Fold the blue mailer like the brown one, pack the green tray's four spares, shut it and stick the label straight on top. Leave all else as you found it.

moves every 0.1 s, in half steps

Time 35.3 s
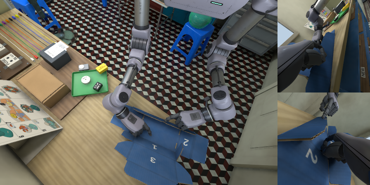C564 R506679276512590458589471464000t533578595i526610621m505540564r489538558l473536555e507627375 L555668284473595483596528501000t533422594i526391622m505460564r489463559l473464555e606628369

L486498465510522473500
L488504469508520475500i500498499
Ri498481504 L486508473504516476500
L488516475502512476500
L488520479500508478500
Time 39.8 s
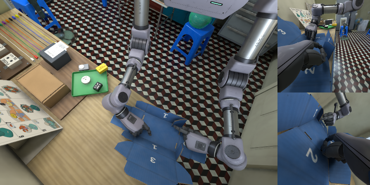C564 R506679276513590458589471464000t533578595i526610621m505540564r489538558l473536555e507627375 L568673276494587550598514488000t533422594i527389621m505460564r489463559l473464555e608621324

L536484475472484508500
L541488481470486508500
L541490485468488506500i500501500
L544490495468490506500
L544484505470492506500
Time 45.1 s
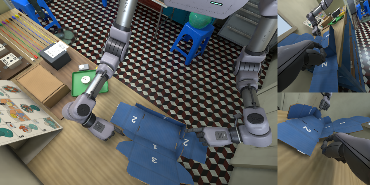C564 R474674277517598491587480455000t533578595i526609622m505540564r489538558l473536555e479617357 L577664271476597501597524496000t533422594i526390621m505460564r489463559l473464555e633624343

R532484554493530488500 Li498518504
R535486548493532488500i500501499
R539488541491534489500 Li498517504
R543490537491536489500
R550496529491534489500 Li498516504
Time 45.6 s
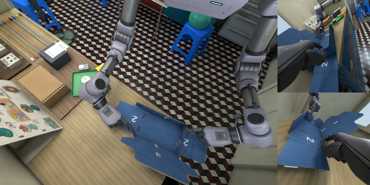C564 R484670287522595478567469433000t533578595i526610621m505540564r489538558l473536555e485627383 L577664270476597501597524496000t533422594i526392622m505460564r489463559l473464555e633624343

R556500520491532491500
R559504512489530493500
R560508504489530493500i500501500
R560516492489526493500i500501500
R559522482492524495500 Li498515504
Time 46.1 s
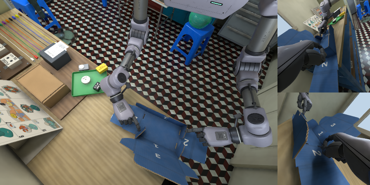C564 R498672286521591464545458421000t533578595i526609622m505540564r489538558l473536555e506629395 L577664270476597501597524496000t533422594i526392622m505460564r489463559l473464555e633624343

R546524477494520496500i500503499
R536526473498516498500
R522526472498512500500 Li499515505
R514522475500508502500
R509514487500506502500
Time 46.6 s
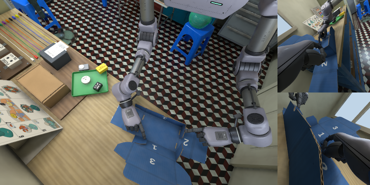C564 R505678279517590460535456417000t533578595i527611621m505540564r489538558l473536555e517628391 L578664270476597501597524496000t533422594i526390622m505460564r489463559l473464555e633624344

R502502498500500500500 Li498515504
R487482515500490500500 Li499514504
R470462528502480500500i500499501
R451458540504476502500 Li499515504
R439464546506476504500
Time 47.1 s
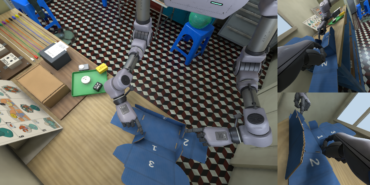C564 R499671285521591463546457422000t533578595i527611621m505540564r489538558l473536555e510629393 L578664270476597501597524496000t533422594i527389621m505460564r489463559l473464555e633624344

R451474572508484505500i500499500
R472482594508494503500 Li498516504
R493476607510496505500
R499460600513492509500
R506454592515490513500
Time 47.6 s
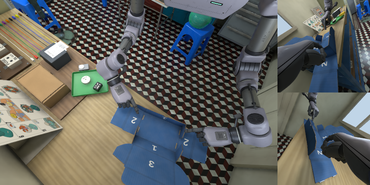C564 R494664306518594472554466423000t533578595i526610621m505540564r489538558l473536555e499627412 L578664271476597501597524496000t533422594i526390621m505460564r489463559l473464555e633624343

R516464587513492515500
R526496578505496518500
R531530564497502520500 Li498516504
R521552539493504519500
R503558514491504517500
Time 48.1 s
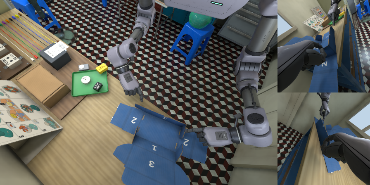C564 R499667324502596474559477423000t533578595i526610621m505540564r489538558l473536555e515621426 L578664271476597501597524496000t533422594i527389621m505460564r489463559l473464555e633624343

R475548490491504513500
R460534471494502506500
R461518453502494496500
R470508444509490489500
R483502461509492491500 Li498517504
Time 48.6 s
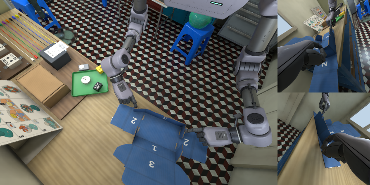C564 R490673314504597474562477425000t533578595i526610621m505540564r489538558l473536555e504625418 L578664271476597501597524496000t533422594i526390621m505460564r489463559l473464555e633624344

R493500486
hold
L504514506499500492500
hold
hold
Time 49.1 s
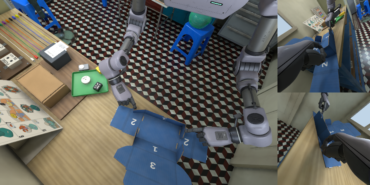C564 R490673313504597475562478425000t533578595i526609622m505540564r489538558l473536555e502626416 L577664271476597501597524496000t533422594i526390621m505460564r489463559l473464555e633624344

R502502502
R502502504 Li498516505
Ri500501499
hold
Ri500502499
Ri500501500
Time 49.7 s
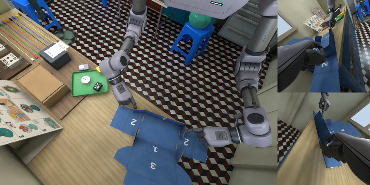C564 R490673314504597475562478425000t533578595i526610621m505540564r489538558l473536555e503626416 L578664271476597501597524496000t533422594i526390622m505460564r489463559l473464555e633624344

R499502488504496496500 Li499515504
R497504464513486487500
R498502444519480483500i500501500
R502502438523478480500
R510502447525480480500
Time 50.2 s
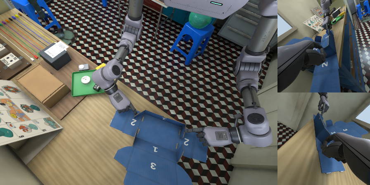C564 R491674306515598485568479429000t533578595i526609622m505540564r489538558l473536555e496628399 L578664271476597501597524496000t533422594i526390622m505460564r489463559l473464555e633624344

R519502455525482480500 Li499515503
R529502462525484482500
R538504471527482486500i500502499
R543504481527482486500
R551506490529482486500i501507498 Li499515504
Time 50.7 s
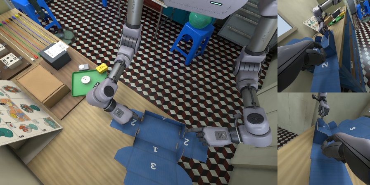C564 R497674296532594514577483438000t533578595i525598625m505540564r489538558l473536555e494627375 L577664271476597501597524495000t533422594i526393622m505460564r489463559l473464555e633624343

R558510500529484486500i502515495 Li499514503
R547506509525486486500i501509497 L506516506
R531504518521490488500i501506497 Li499514504
R528506522519490489500 Li499513504
R523506518513492491500i500502499
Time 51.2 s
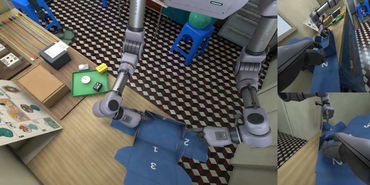C564 R508675298539585535581486443000t533578595i527614620m505540564r489538558l473536555e498624365 L577664270476597501597524496000t533422594i526391621m505460564r489463559l473464555e633624343

Li499514504
R490498499496504504500
R469490484485510511500i500499501
R453486483475514516500i500498501 Li499514505
R447488492471516516500i500497501
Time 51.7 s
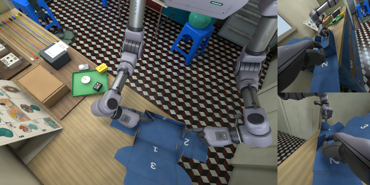C564 R505674296537588529580486441000t533578595i527615620m505540564r489538558l473536555e497625367 L578664270476597501597524496000t533422594i526390621m505460564r489463559l473464555e633624343

R448488506475520512500i500496502
R453482511484526507500
R457474513496530500500i500498501 Li499513504
R465470512504532496500
R474472508509534491500
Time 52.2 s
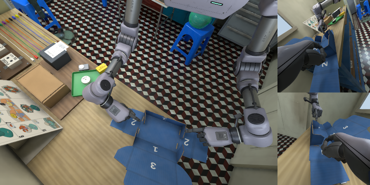C564 R493669298537592511565483426000t533578595i526610622m505540564r489538558l473536555e490627382 L578664270476597501597524496000t533422594i526390622m505460564r489463559l473464555e633624343

R486480501513532487500
R492488495515530485500 Li499512503
R495494490517530485500
R499498490519530483500
R503500488519528483500 Li499513503
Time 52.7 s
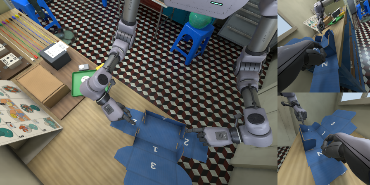C564 R492665296552585511539488409000t533578595i526610621m505540564r489538558l473536555e487627386 L578664270476597501597524496000t533422594i526390621m505460564r489463559l473464555e633624343

R503502488519528483500
R505502488517528483500
R505504488517528483500 Li499514504
R505504488519526483500
R505502488519526483500
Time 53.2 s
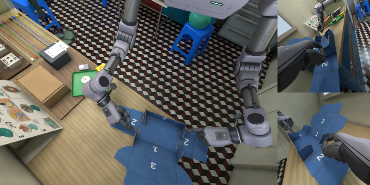C564 R494665292566575509517498401000t533578595i526610621m505540564r489538558l473536555e488627386 L578664270476597501597524496000t533422594i526390621m505460564r489463559l473464555e633624343

R505502488519528483500
R505504488519528483500
R507504487519528483500
R507502489519528485500
R505502490519526485500
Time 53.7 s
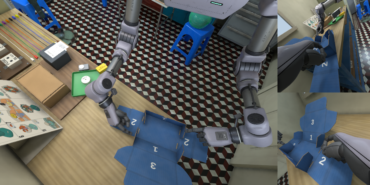C564 R496665288579561503493514401000t533578595i526610621m505540564r489538558l473536555e491628386 L578664270476597501597524496000t533422594i526390621m505460564r489463559l473464555e633624343

R505504490517526483500
R507504487517528483500
R506504494515522487500
R502500498
hold
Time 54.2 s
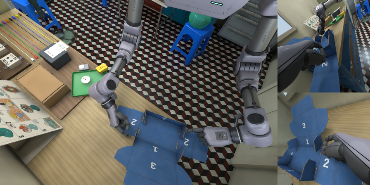C564 R498665285586550494475531408000t533578595i526610621m505540564r489538558l473536555e495628386 L578664270476597501597524496000t533422594i526390621m505460564r489463559l473464555e633624343

R500500502500500500500
hold
Rt491491512i501513494 Li499514505
R498500502t487474523i502517491
Rt487471522i502515491
Rt493469517i501510492 Li499513504
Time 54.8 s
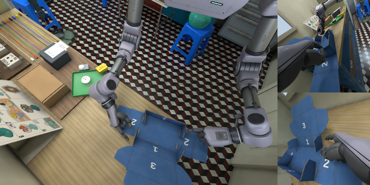C564 R498665285586550493475531408010t521558615i528626614m505540564r489538558l473536555e495628386 L578664270476597501597524496000t533422594i526390622m505460564r489463559l473464555e633624343

Rt496460512i501508494
Rt498452507
Rt499451501
Rt500452491 Li499512503
Rt500463488
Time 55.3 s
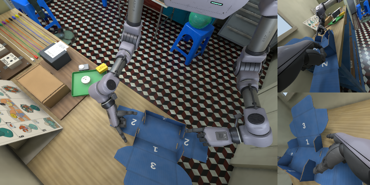C564 R498665285586550493475531408080t518492624i529634607m505540564r489538558l473536555e495628386 L578664270476597501597524496000t533422594i526390622m505460564r489463559l473464555e633624343

Rt500477490
Li499514503
hold
hold
hold
R513512485502500496500 Li499514504
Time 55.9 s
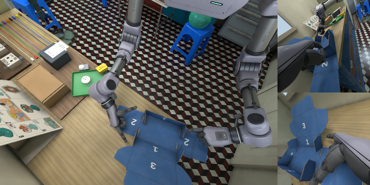C564 R498665285586550493475531408096t518472616i529634608m505540564r489538558l473536555e495628386 L578664270476597501597524496000t533422594i526390621m505460564r489463559l473464555e633624343

R524520470501500492500 Li499515504
R534518470499496492500
R533512482494494494500
R528504502484494497500
R519498519474498498500
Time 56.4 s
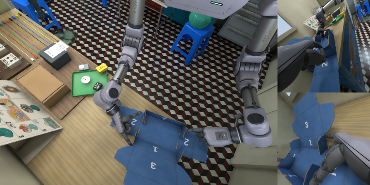C564 R505668279589545494480527406096t518472616i529634608m505540564r489538558l473536555e498628380 L578664270476597501597524496000t533422594i526390621m505460564r489463559l473464555e633624344

R514496533472502500500 Li499515505
R514496535474504502500i500502498 Li499515505
R514498533476504502500i501505495
R516500529480506501500i501506494
R519504517486516501500i501506494
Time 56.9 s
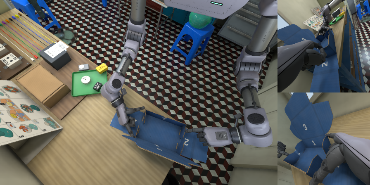C564 R508667285588544483477507403096t518471616i529637604m505540564r489538558l473536555e501629393 L578664270476597501597524496000t533422594i526390622m505460564r489463559l473464555e633624343

R522508504490524499500i501504495
R516514499490518499500i500502498
R504516500492508499500 Li499514504
R498512502
Ri500501499
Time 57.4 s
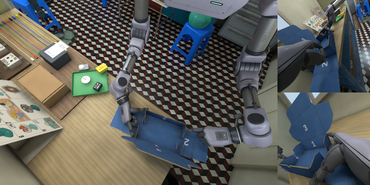C564 R512670285585541467465498406096t518471616i530642599m505540564r489538558l473536554e507629397 L578664270476597501597524496000t533422594i526390622m505460564r489463559l473464555e633624343

Li499513503
Ri500501499
Li499514503
hold
hold
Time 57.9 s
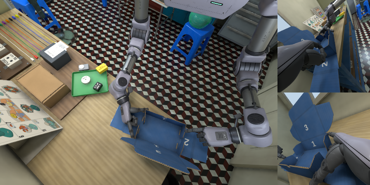C564 R512670285585541467465498406096t518471616i530643597m505540564r489538558l473536554e507629397 L578664270476597501597524496000t533422594i526390621m505460564r489463559l473464555e633624343

hold
Ri499489511l500500499 Li499515504
Ri499488512
Ri498485513
Ri498484512l500500501
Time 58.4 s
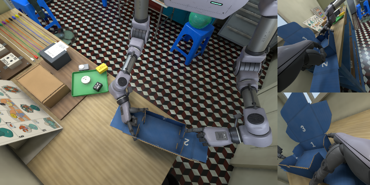C564 R511670285585541467465498406096t518471616i529634607m505540564r489538558l473536553e507629397 L578664270476597501597524496000t533422594i526390621m505460564r489463559l473464555e633624343

Ri498485511
Ri499490507l500501502 Li499515505
Ri499495504l500501502
Rt499496498i500501500
Rt499496497i501505496
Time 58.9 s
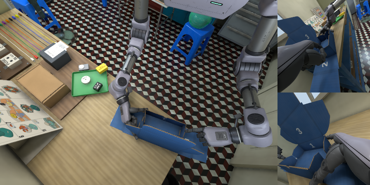C564 R511670285585541467464498407096t518471616i528627613m505540564r489538558l473537555e507629397 L578664270476597501597524495000t533422594i526390622m505460564r489463559l473464555e633624343

Ri501507494l500499499
Rl500499498 Li499514504
Ri501506494l500498497 L503514508
Rt499500500i501506494l500499497 L497504512499496492500
Rt500501501i501506494 L493494517499492492500i499514503
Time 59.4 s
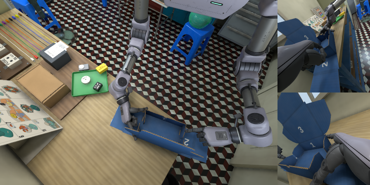C564 R511670285585541468465498406096t517467613i529634607m505540564r489538558l473535553e507629397 L577664271476597501597524496000t533422594i526392623m505460564r489463559l473464555e633624344

Ri501506494l500501500 L493482517i499513503
Rt500501501i501506494l500502502 L503474510500496494500i499507501
Ri500503497l500502504 L534476494i500502500
Ri500498502l500502505 L567484477500498500500i501493499
Rt499498498i499492508l500502505 L584502468499496508500i501489497
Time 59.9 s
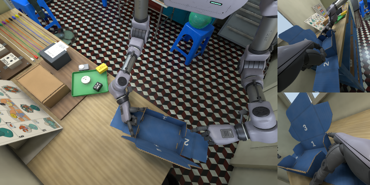C564 R511670286585542468465499406096t517470615i530641601m505540564r489538558l473537555e507629397 L583659271479598500598521500000t533422594i525401624m505460564r489463559l473464555e641621344

Rt499497498i498486513l500501503 L580518470499492514500i501489497
Ri498485513l500499500 L574532473497490520500
Ri498484512l501497497 L570538475498488524500
Ri499489507l500497495 L570540475498486526500
R504504502500498498500t499500500i500498501l500498494 L569540477498486524500
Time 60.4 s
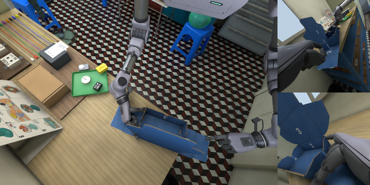C564 R511670286585541467465498406096t516468613i528625614m505540564r489538558l473535555e507629397 L601666263461592496592539509000t533422594i526390621m505460564r489463559l473464555e659610340

L568544475496484524500
L562540476498486524500
Rt500501501i501510492l499503505 L539524487499492514500
Ri501512490l499503505 L514510495498496506500
Rt500501501i501512489
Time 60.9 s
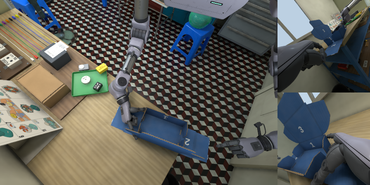C564 R512670286585541468466498406096t515470615i529632609m505540564r489538558l473536553e507629397 L613673258448585490583553516000t533422594i526390621m505460564r489463559l473464555e659608335

Rt499499499i500501499l500503504
Rt499496497i499494505l500501503
Ri499491508l500500502
Rt499500500i500496503l501497497
Rt500501501i500501499l501497495 L502498498
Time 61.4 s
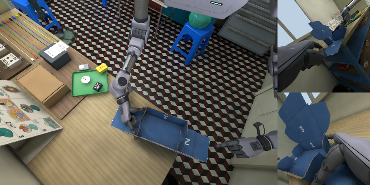C564 R511670286585542467465498406096t514468613i529631610m505540564r489538558l473537557e507629397 L613673258448585490583553516000t533422594i526390621m505460564r489463559l473464555e659608335

Rt500503502i501506494
Rl500499495
Rt500503502i501506494l500500497
Ri501506494l500501500
Ri501506494l500503504
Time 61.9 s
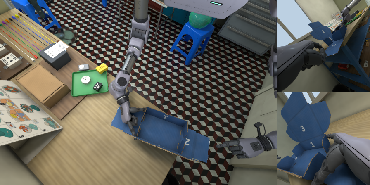C564 R511670286585541468466499406096t514470615i529636606m505540564r489538558l473535551e507629397 L613673258448585490583553516000t533422594i526390621m505460564r489463559l473464555e659608335

Rt500502501i501506494l500503505 Lt500504505m500501502
L500500500t498524522i500501501m500501519r500500501
Lt492552531i500504502m500481548r500499503l500500501
Lt486575524i499507503m500451556r500498506l500499503
Lt486558511i499505502m500440540r500498506l500499504
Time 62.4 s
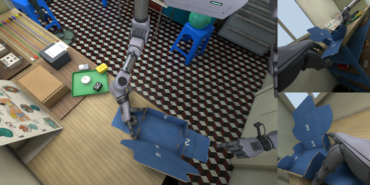C564 R511670286585542468465499406096t514470615i530642599m505540564r489538558l473538555e507629397 L613673258448585490583553516034t526469625i526394623m505445611r489462562l473464556e659608335

Lt489542498m500456514
Li500500501m500476501r500499502l500499502
Lt497512497m500488499
Li500499500
hold
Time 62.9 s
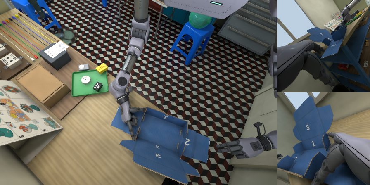C564 R511670286585542468465499406096t514470615i530642599m505540564r489538558l473538555e507629397 L613673258448585490583553516096t515512623i526395625m505394625r489460566l473462559e659608335

hold
hold
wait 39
R504508496511500507500
R507514491521500515500
R506512494517500511500t500499499i498486513l500498499
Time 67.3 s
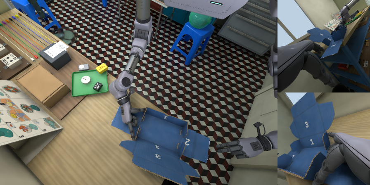C564 R512671286582549471465503406096t513469614i530642599m505540564r489538558l473538555e511628396 L613673258448585490583553516096t515512623i526395624m505394625r489460566l473462559e659608335

Rt501501501l501497499
Rt501503502l501496499
hold
Rt501504503l500500501
Ri499491506l499503501
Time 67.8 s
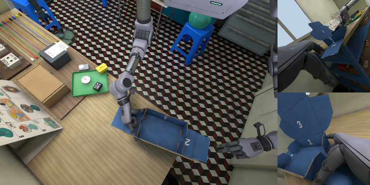C564 R511671285581551472465505406096t513470615i529631610m505540564r489538558l474534554e512628395 L613673258448585490583553516096t515512623i526395624m505394625r489460566l473462559e659608335

Ri499493505l499505502
Rt500502501i499494503l499506502
Ri500500499l499505502
R506506498500500498500i501505496l499503503
Rt501501500i501508495l500500503
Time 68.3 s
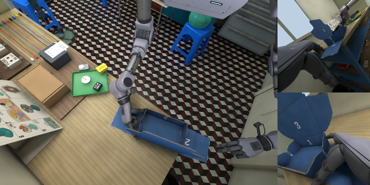C564 R512671286581552472464505407096t513471615i529630610m505540564r489538558l472540555e513628395 L613673258448585490583553516096t515512623i526395624m505394625r489460566l473462559e659608335

R504506498
hold
hold
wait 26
Rt501499500i500497503l501497498
Rt501502502i499489508l501495497
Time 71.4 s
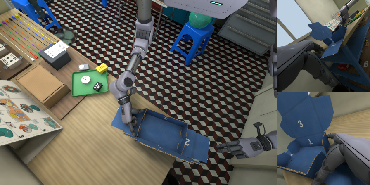C564 R512671285580552472464505407096t513470614i529633608m505540564r489538558l473537555e513628395 L613673258448585490583553516096t515512623i526395624m505394625r489460566l473462559e659608335

Rt501504503l501494497
Rt500506504l501496497
Rt500505503l500499499
Rt500501500l499504501
Rl499506503
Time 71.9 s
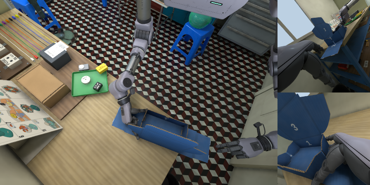C564 R512671285581551472465505407094t513472616i528623616m505540564r489538558l473534552e512628395 L613673258448585490583553516096t515512623i526395624m505394625r489460566l473462559e659608335

Rt499496497i500497502l499504503
Rt500498499l499503504
Rt500500501l500502505
Rt500503502l500502506
Rl500500505
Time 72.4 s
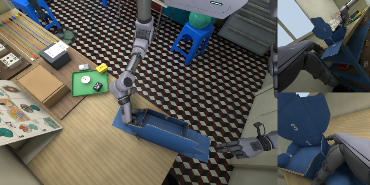C564 R512671285581552472464505407094t512473616i528623616m505540564r489538558l473538556e513628395 L613673258448585490583553516096t515512623i526395624m505394625r489460566l473462559e659608335

Rl500499503
hold
hold
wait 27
R506508500502498502500t500498499l500500499
R506510500504498506500
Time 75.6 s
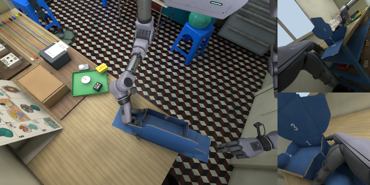C564 R512671285580554472464505407096t512470615i528622616m505540564r489538558l473536557e514628395 L613673258448585490583553516096t515512623i526395624m505394625r489460566l473462559e659608335

R506510500502498504500
Rt499499499
Rl500500501
Ri500498501
hold
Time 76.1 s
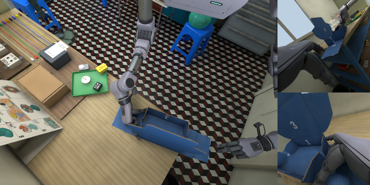C564 R512672285578556473464505407096t511468613i528622616m505540564r489538558l473536556e515628394 L613673258448585490583553516096t515512623i526395624m505394625r489460566l473462559e659608335

hold
hold
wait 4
R504506500502504498500
R504506500502508496500
R504506500502506496500
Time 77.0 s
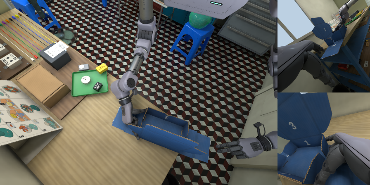C564 R512672284577556470461505408096t509468612i528620617m505540564r489538558l473536557e516628394 L613673258448585490583553516096t515512623i526395624m505394625r489460566l473462559e659608335

Ri500498501
Ri500499500
Rt502502502
hold
Ri501501500
